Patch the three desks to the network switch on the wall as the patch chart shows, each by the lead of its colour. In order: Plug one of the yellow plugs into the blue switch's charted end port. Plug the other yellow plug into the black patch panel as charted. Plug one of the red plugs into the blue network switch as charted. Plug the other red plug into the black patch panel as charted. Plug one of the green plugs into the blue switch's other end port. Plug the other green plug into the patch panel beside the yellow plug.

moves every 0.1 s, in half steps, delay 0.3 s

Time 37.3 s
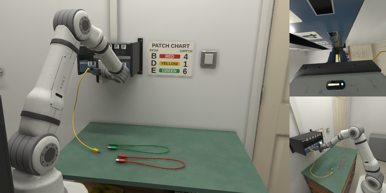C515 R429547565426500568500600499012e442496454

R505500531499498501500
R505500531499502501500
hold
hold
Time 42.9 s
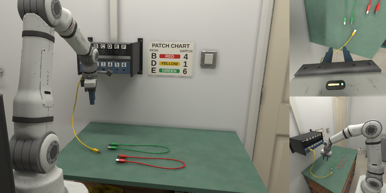C515 R438585531502597523507523403033e426487436

R494570479481522474500
R495570477484520471500
R496572479487520471500
R498572480490518471500
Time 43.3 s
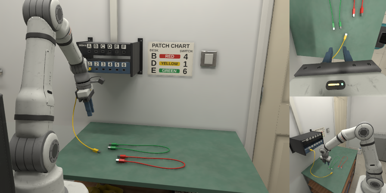C515 R437599526521598506495507400033e423491447

R499570482492514474500
R502564484496510479500
R503552489498506486500
R503540492
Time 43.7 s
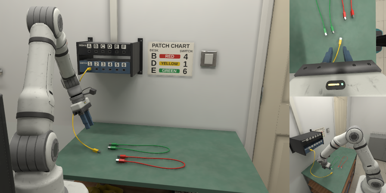C515 R436612522538592494484500401033e419495457

R502524496
R500508497500500500500
hold
hold
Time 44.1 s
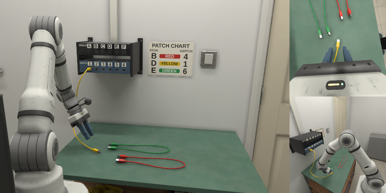C515 R437624520547587489479500402033e416502467

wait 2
R510514499
R517530498501498499500
R521540496500496497500
R519540496
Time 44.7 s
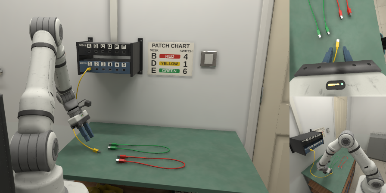C515 R437625520547587490479500402033e416502467

R517542495499496499500
R514540498
R509532497
R504522499
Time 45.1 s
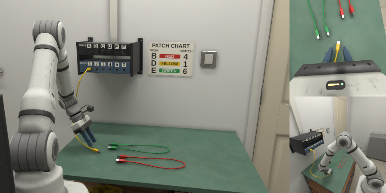C515 R441632519549587490481500402033e417506472

R503512497
hold
R500500500
hold
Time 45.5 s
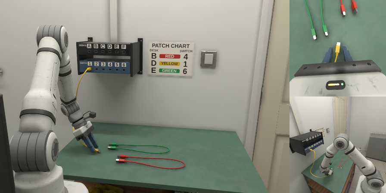C515 R443639519549587491482500402033e418509476

hold
R496502501501498501500
R493506501501498501467
hold
hold
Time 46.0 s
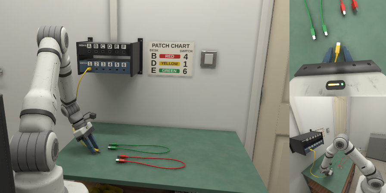C515 R442639519549587491482500402033e418509476

R500500500
hold
hold
hold
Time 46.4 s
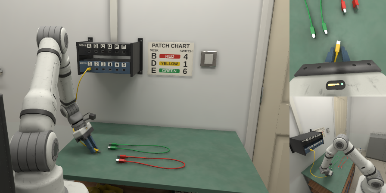C515 R442640519549587492483500401018e417509476

hold
hold
hold
hold
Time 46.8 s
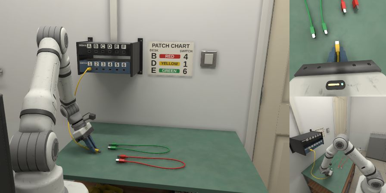C515 R442640519549587492483500401013e417509476

hold
R500496500
R500480503499498501500
R503456506500494503500
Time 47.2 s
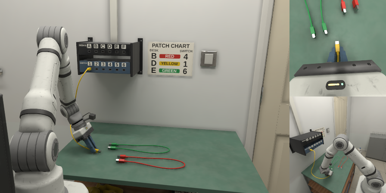C515 R442640519549587492483500401013e417509476

R505426511498486504500
R505408514498476507500
R506400519498468507500
R509400519498464507500
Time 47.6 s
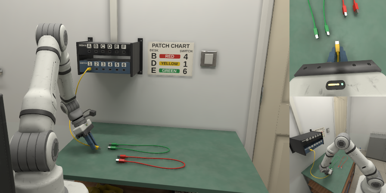C515 R442632520547588493487499401013e418504470

R511404520497462506500
R511408520498460504500
R512410519500460503500
R512410516501460501500
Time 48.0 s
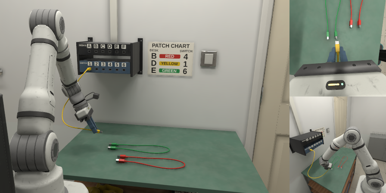C515 R443614523544590502509498400013e420496459

R511408515501460501500
R511406515503460500500
R512400516506460500500
R512396516507460499500
